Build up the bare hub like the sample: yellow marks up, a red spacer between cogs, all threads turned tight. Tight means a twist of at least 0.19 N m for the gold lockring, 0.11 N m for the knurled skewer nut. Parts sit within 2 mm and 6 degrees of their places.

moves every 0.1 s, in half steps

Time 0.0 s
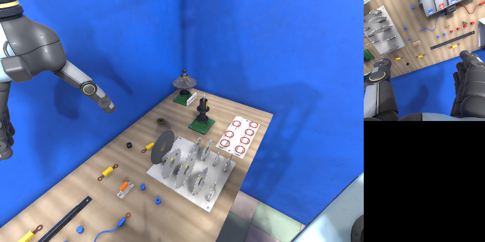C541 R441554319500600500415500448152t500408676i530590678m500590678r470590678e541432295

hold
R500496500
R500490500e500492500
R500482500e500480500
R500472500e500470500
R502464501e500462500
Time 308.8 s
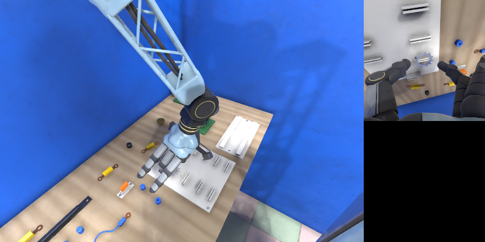C541 R493632349471596497436478426064t500455676i530624658m500543678r470624657e466465317

R516498503500462548500
R514500502498464549500
R516500503502466551500
R514500502506468552500
R513498498520470539500
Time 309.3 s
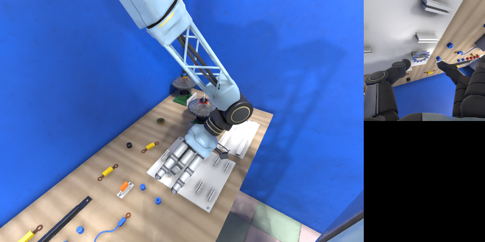C541 R496632349437576486475463411064t500455676i530624658m500543678r470624657e476482336

R511496497537474523500e501544498
R509496492550478506500
R509498492555482497500
R507504496540488497500
R504512499521494500500
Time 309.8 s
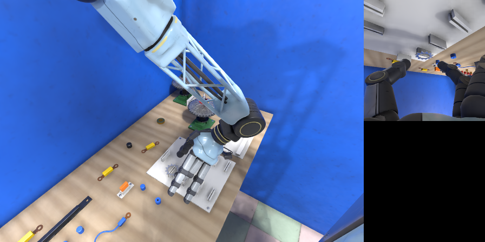C541 R498631349435576504493499400064t500455676i530624658m500543678r470624657e471490328

R500514500506498502500
R501508498
hold
R500498500500500500500
hold
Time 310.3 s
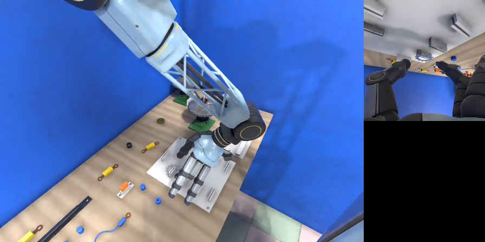C541 R498633349435575504494500400064t500455676i530624658m500543678r470624657e471492328

R500500500
R498504499
R489512501
R481522501
R477526501
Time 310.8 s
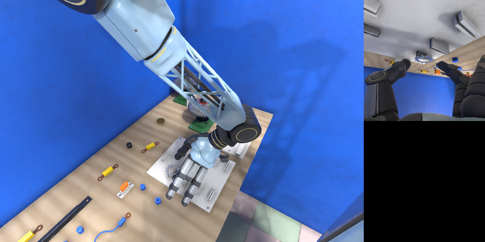C541 R495636349434575504494500400064t500455676i530624658m500543678r470624657e471493327

R479526500
R481522501
R487516500
R494508500
hold
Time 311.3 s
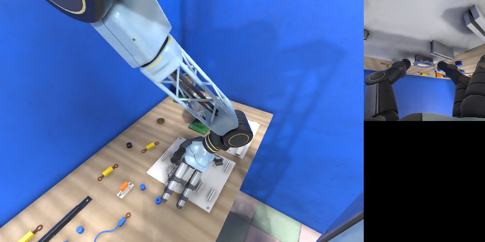C541 R491640349434575504493500400064t500455676i530624658m500543678r470624657e471495326

R500500500
hold
Rt500503500i500501499m500497500
Rt500506500m500494500
Rt500510500m500491500
Rt500511500m500489500
Rt500503499i500501499m500496499
Rt500502499i500497502m500495499r500496503
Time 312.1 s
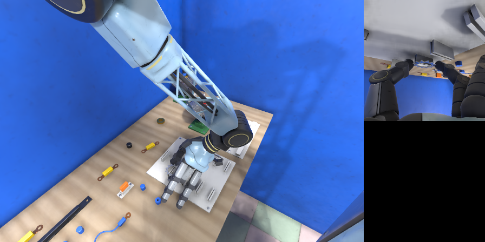C541 R491640349435575504493500400050t500462676i530623658m500536679r470624657e471495326

Ri500495504r500494505
Rt500505499i500495504m500493499r500494505
Rr500492506
hold
Ri500502499m500494499r500494504
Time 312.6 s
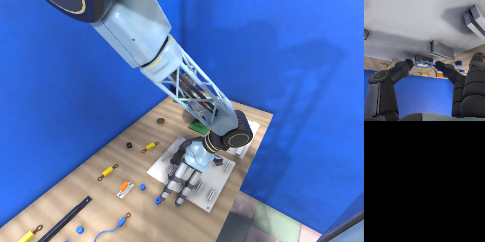C541 R491640349435575504493500400049t500462676i530614666m500535678r470615665e471495326

Rr500494504
hold
hold
R502480499i500499500r500498501
R507462496
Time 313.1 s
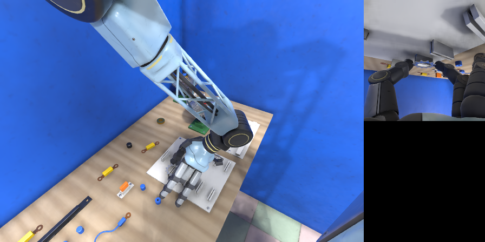C541 R492639349435575504493500400049t500462676i530615665m500535678r470609669e470494326

R514456489493502488500i500498502
R519464485486504475500i500495503
R517472484481506465500
R516482488478508460500i500498501e477424458
R513486491476510455500i500498501e479424456
